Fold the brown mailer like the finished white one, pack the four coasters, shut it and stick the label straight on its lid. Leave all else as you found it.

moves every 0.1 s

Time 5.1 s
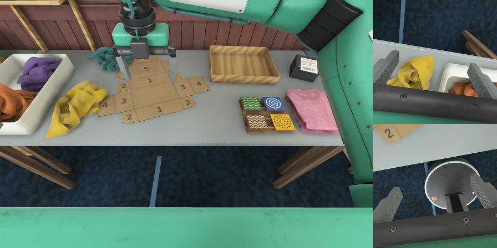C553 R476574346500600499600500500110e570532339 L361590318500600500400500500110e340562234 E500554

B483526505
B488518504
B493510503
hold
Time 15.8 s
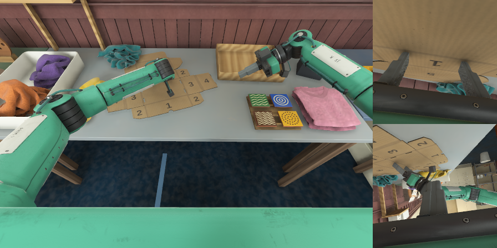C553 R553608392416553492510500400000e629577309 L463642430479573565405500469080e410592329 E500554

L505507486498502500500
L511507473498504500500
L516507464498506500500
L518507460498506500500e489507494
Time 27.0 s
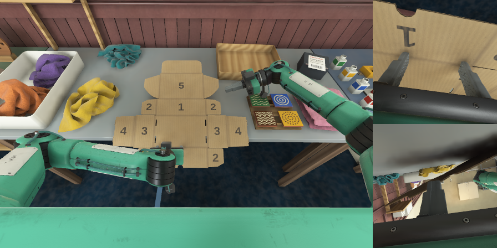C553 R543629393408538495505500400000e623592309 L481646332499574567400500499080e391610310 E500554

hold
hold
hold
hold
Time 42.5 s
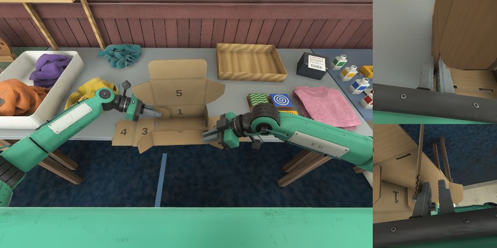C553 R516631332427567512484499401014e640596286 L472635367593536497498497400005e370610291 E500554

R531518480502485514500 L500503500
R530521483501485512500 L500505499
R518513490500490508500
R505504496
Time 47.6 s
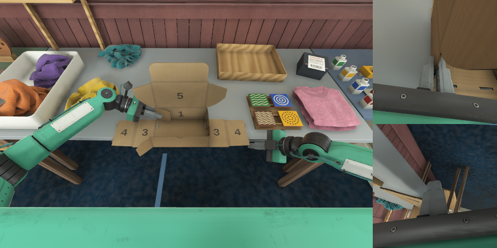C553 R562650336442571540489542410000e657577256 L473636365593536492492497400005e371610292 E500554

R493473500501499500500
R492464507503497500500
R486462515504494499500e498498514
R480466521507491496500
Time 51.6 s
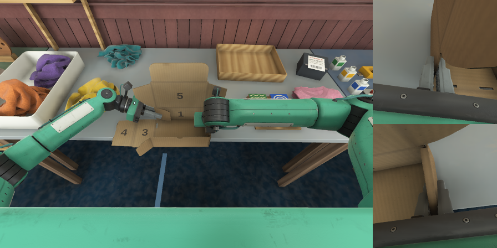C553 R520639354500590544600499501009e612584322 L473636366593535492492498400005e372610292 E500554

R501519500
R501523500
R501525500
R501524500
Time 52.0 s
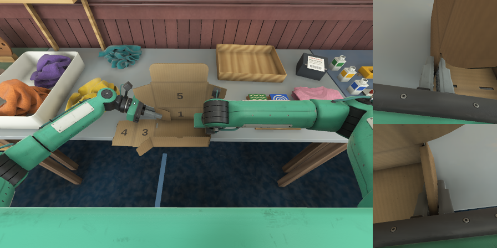C553 R520641355500590544600500501010e612585322 L473636366593535492492498400005e372610293 E500554

hold
hold
hold
R501511500 L497499497501496502517
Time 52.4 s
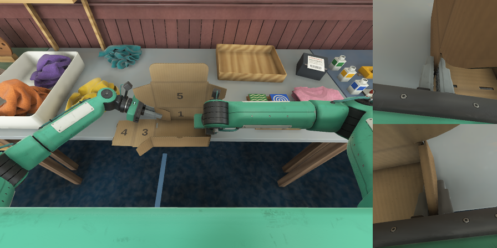C553 R520642355500589545600500501009e612585321 L473636366593535493493498400006e372610293 E500554

R501505500 L492496495502492503519
R501504499 L486493495502493504500
L482493497501497505500
L473494500500500507500
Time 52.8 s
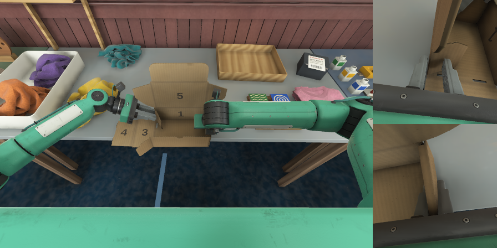C553 R520641354500589545600500501009e612585321 L465634364591542501501500400024e364606287 E500554

L466495498500501510490
L464497485500500510500
L466498470500500508500
L469498462500500506500
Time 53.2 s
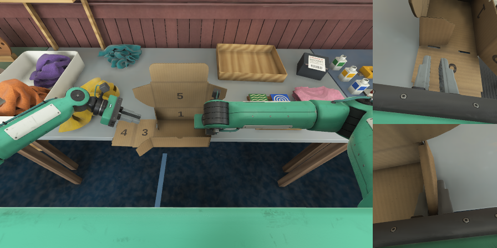C553 R520641354500590545600500501009e612585321 L450633355584554501501500400014e354596279 E500554

L473498459500500506500
L480499456
L488500453
L495501452
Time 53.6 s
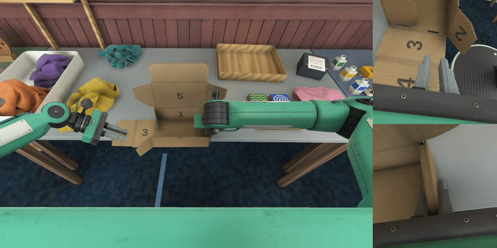C553 R520642354500590545600500501009e612585321 L442633335582557501501500400014e344584263 E500554

L499502451
L504502451500501501500
L510503455
L520506473499500499500
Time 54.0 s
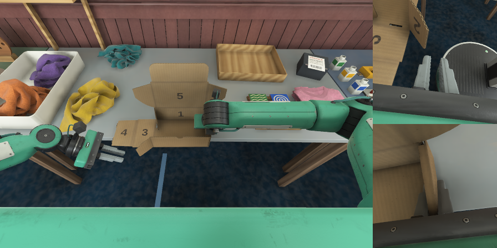C553 R520642354500590545600500501009e612585321 L445634316581558501501500400014e339573252 E500554

L527509491499500497500e505518510
L531509500500501496500
L529509501500500496500
L518505499
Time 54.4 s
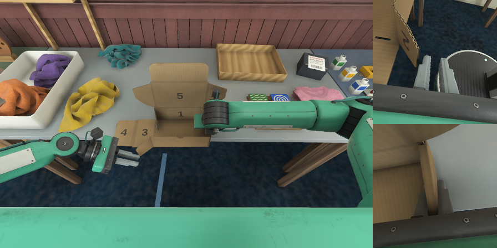C553 R520641354500590544600500501009e612585321 L457638315585553500501500400014e342583257 E500554

hold
hold
hold
L501500500
L500500502
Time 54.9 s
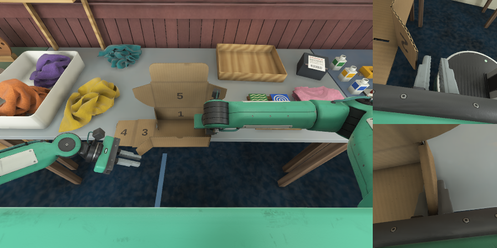C553 R520641354500590544600500501009e612585321 L457638315585553500501500400014e342584258 E500554

L499500516
L497499531500500500520
L496499535500500499500
L497498532500500498516
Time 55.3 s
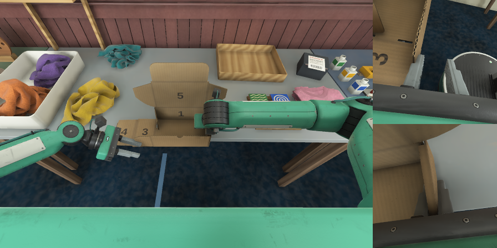C553 R521641354500590544600499500009e612585321 L455638327585552500501500400043e345588262 E500554

L503495524500500495500
L511491517501500492500
L521491511501500491500
L529492507500500492500
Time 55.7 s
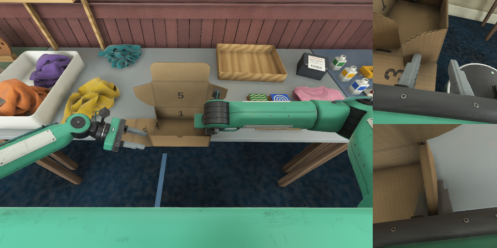C553 R520641354499590544600500501009e612585321 L462635335591542500500500400044e349596267 E500554

L530496503500500493500
L526499500500500495481
L518501495500500497500
L510501492501500499466
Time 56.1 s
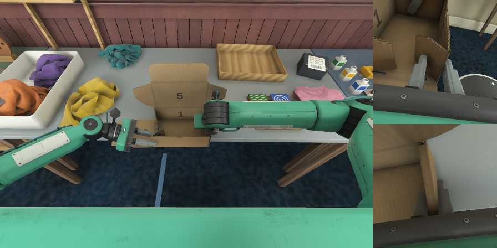C553 R521641354500590544600500501009e612585321 L471635334593536500500500400016e354603270 E500554

L505501493
L502501496
hold
L501500499500500500512
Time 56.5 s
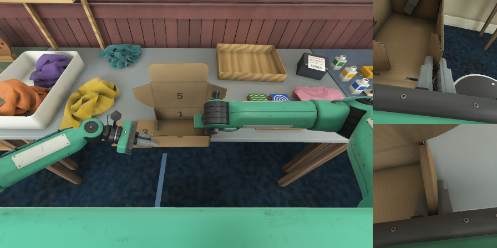C553 R520641354500590544600500501009e612585321 L472635333593536500500500400008e354603269 E500554

L499498503500500501500
L496497507500500502514
L491497506500500504500
L484497503500500505500
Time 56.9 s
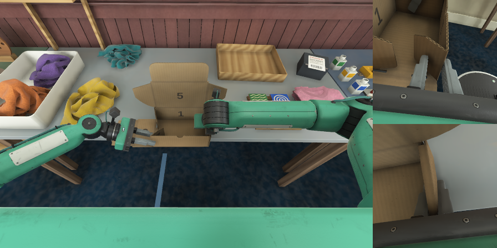C553 R520641354500590544600500501009e612585321 L469635335592540500500500400023e353601270 E500554

L473496499500500507500
L464495498501500510478
L458496499505497512500
L454497502510495513500
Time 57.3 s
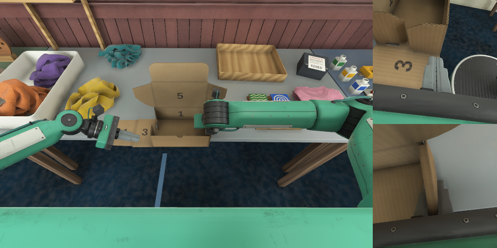C553 R520641354500590544600500501009e612585321 L452633335584553506503506400000e346589265 E500554

L453498503513494513500
L453500503513493513500
L453504502513493514500
L454507503514494514500
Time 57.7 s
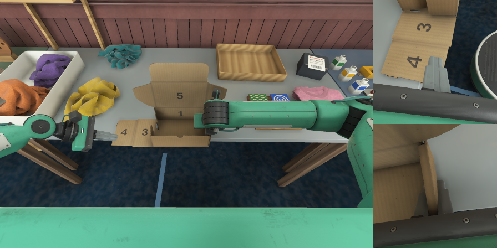C553 R520641354500590544600500501009e612585321 L430634337570566526510528404000e339572253 E500554

L458516503513494514500
L463522504512494513500
L479514502508496507500
L494504500
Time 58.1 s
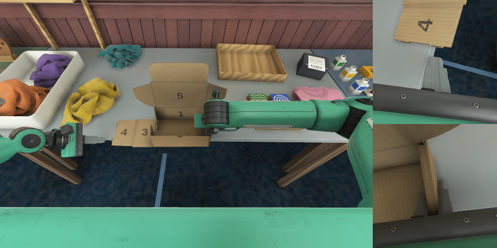C553 R521641354500590544600500501009e612585321 L418641338558570541511543410000e337562247 E500554

hold
hold
hold
hold
L502499500500500501500
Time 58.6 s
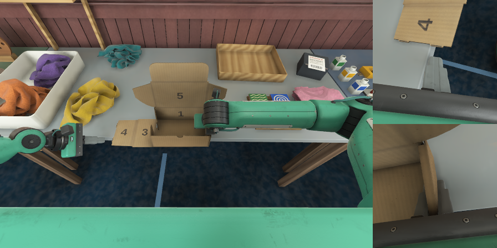C553 R521641354500590544600500501009e612585321 L418641338558570541511543410000e337562247 E500554

hold
L502499499
hold
hold
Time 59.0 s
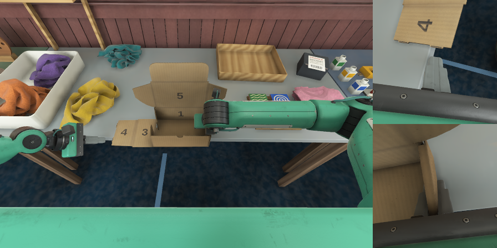C553 R520641354500590544600500501009e612585321 L418641338558571541511543410000e337563248 E500554

hold
L505515500
L511529501
L517524501
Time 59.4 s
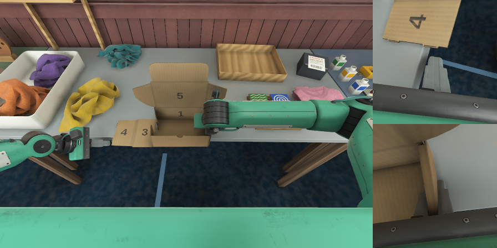C553 R521641354500590544600500501009e612585321 L421649339558571541511543410000e338569249 E500554

L521509499e504517510
L515489499
L507472501
L508464507502503500500
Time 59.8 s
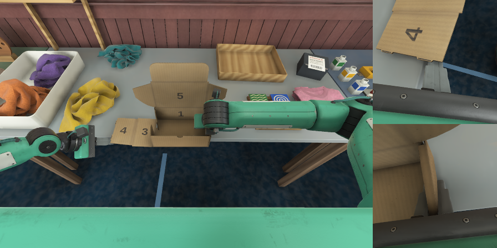C553 R521642354500590544600500500009e612585321 L426643339558571541510543410000e338570251 E500554

L515462514504506501500
L521464520507509505500
L525468521511513509500
L526469518513516514500
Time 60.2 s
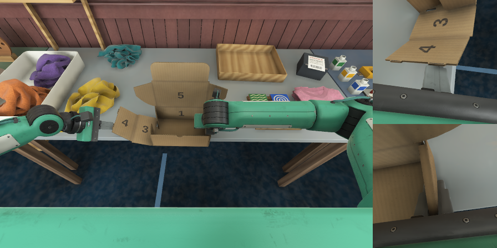C553 R521642354501590544600499499009e612585321 L435628347557571540491554417000e340574257 E500554

L527469515514517519500
L529471512515519523500
L529473510514520526500e521517550
L531477507512520527500e528513558
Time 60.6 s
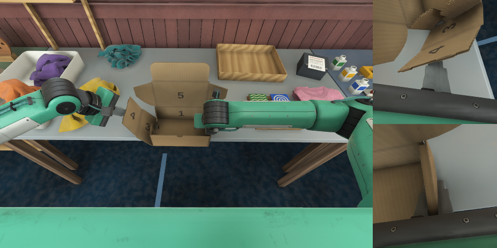C553 R521641354500590544600500500009e612585321 L447615353541581542448559438000e347583275 E500554

L532482505509520528500e534510562
R501503499 L532488503507521528500e539505562
L531493503505522528500e543499560
L530498502503523527500e544495554
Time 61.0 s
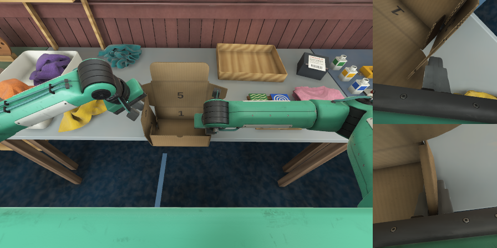C553 R521641354500590544600499500009e612585321 L460611354518590540412533466000e363584301 E500554

L528503502501524526526e544492547
L525513499500524524500e538494536
L520522497500522520540
L509525497501514512526
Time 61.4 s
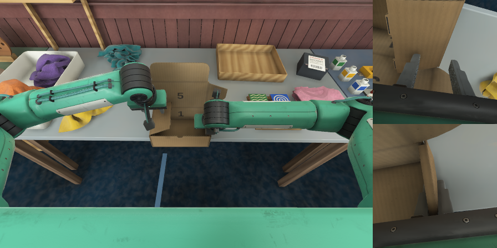C553 R520642354499590544600500501009e612585320 L470618354500593538400501499052e379582317 E500554

L500525498502505503507
L497526499502500500500
L500525500502499500512
L506521500502500500500
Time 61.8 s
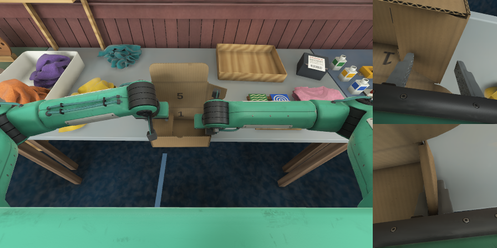C553 R520642354500590544600500501009e612585321 L470628355499591541400499500066e380587316 E500554

L510517500502500500492
L506518501502500500500
L500518501502500500486e498506497
L495516500
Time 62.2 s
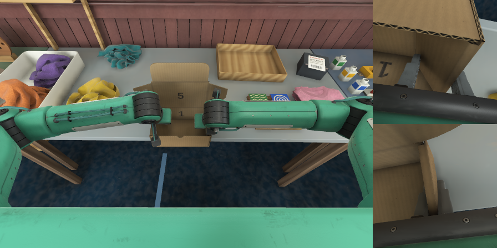C553 R521641354500590544600499500009e612585321 L471635355499590544400499500044e381591315 E500554

L496515499500500499490
L494510500500500499490
L494506500499500500490
L492502500499500500480
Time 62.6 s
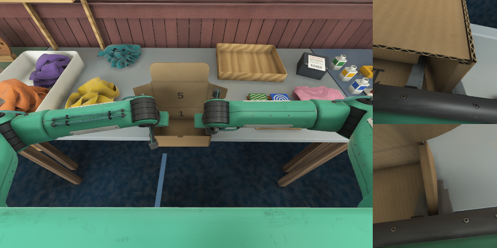C553 R521641354500590544600500500009e612585321 L468638355500590544400500500025e378592313 E500554

L492501500500500500490
L494502499500500501490
L496501500500500502491
L498500500500500501494
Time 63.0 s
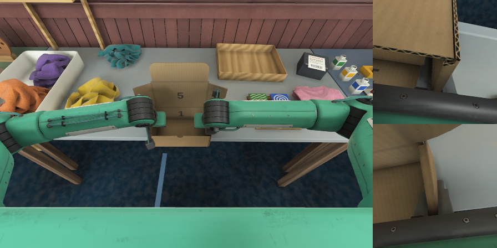C553 R521641354500590544600500500009e612585321 L466639355500590544400500500010e376591311 E500554

L499499500500500500495
L500498500500500500495
L500499499
L500503499
L500507499
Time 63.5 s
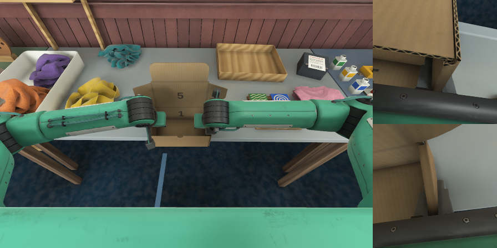C553 R521641354500590544600500500009e612585321 L466639355500590544400500500009e376592311 E500554

L499512500
L499517500
L499521500
L499524499
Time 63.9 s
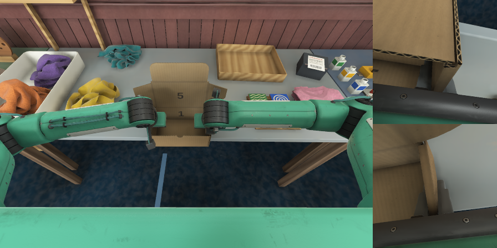C553 R520642355500590544600500500009e612585322 L466640356500589545400500499010e376592312 E500554

L499523499
L499521499
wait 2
R500500503 L499510503
R500497509 L499501509e501495503
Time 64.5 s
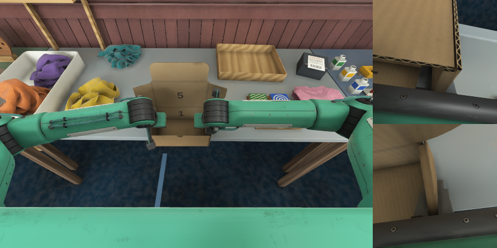C553 R520641355500590544600500500009e612585322 L466640357500590544400500499009e376593312 E500554

R500496523 L500499524e504492507
R500496534 L500498535
R500496537501500501500 L500498538500501500500
R500496538 L501498539
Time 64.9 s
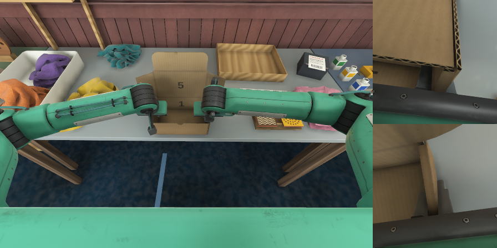C553 R521641369501590543600499500009e610583322 L466640371500590544400500501009e379590314 E500554

R500496538501500501500 L501498539
R500497536 L501499537e513494512
R499501526501500501500 L500501527
R499504515 L500502515500500501523
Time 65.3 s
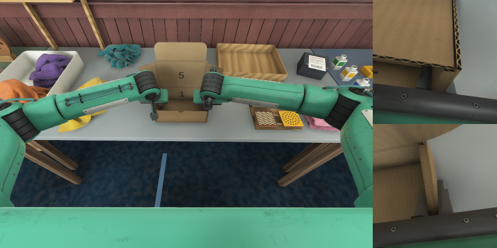C553 R521642383501590544600499499009e606581325 L466640385501590544400500501009e384588318 E500554

R499503506 L501500504
L500495498
L500477489
L499459480
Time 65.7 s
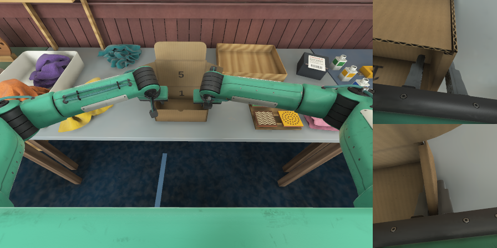C553 R521642384501590544600500499009e605581325 L467633383500590544400500501032e384587319 E500554

L495454477498498498500
L490459480495495495500e485482496
L482473487489490490500
L475486493483484484482
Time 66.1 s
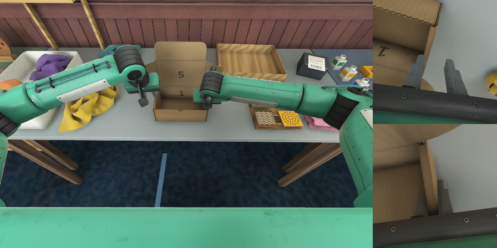C553 R521642384501590544600500499009e605581326 L460618376507594533401511489032e377580317 E500554

L470493497480481481500
L469494499479480481500
L472495502479481481500
L476495506480481481500
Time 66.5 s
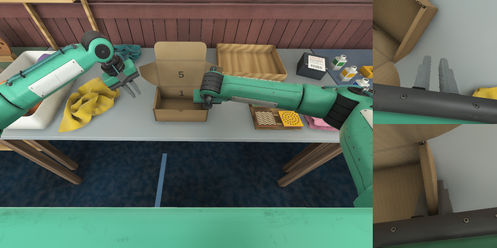C553 R521642384501590544600500499009e606581326 L448616376529595508416530455014e368581308 E500554

L483497514481481482500
L490498522480481482500
L496499527480481481500
L498499529481481481500
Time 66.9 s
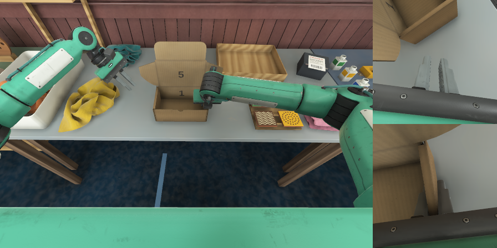C553 R521642384500590544600500500009e606581325 L443615386556583493444532424014e370585308 E500554

L498499530481481482500
L499499531480481482500
L502499529480481481500
L507500525481481482500e519510510
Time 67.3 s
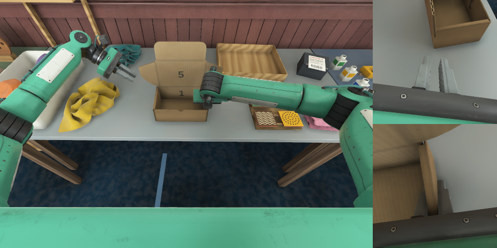C553 R521642384500590544600500499009e606581325 L443615400580559490477516404014e379590314 E500554

L517502519481481482500e517513506
L523503514482482483500
L516502507489489490500
L505500502497496497500
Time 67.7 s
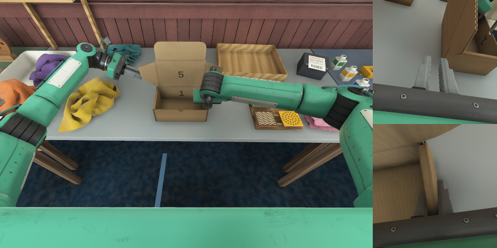C553 R521642384500590544600500500009e606581325 L450616405591541497498497400014e384596315 E500554

hold
L500499499
L504500498
L518503496501499500500
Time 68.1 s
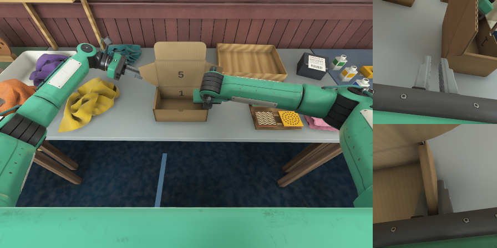C553 R521642384500590544600500500009e606581325 L452616405591541498499498400014e384596314 E500554

L530505493501499500520
L523503490
L509498489501500500539
L506494489500501500500
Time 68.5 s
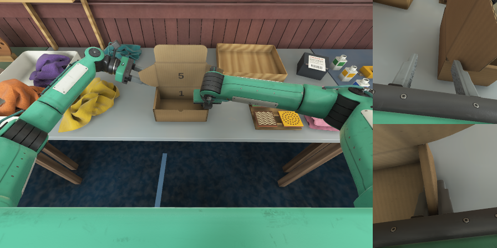C553 R521642384499590544600501501009e606581325 L459617401591541499500499400059e384599312 E500554

L511488490500502500515
L521482491500503500500
L529480493500503499488
L532482495500504499500
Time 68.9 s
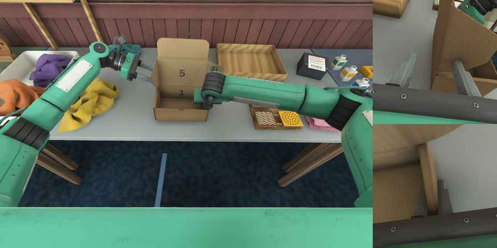C553 R521642384498590544600503500009e607582325 L468611398591541496496499400057e385599313 E500554

L529487498500504500475
L525492498500503500500
L520497497500502500478e511498508
L512499495500502500500e506498505
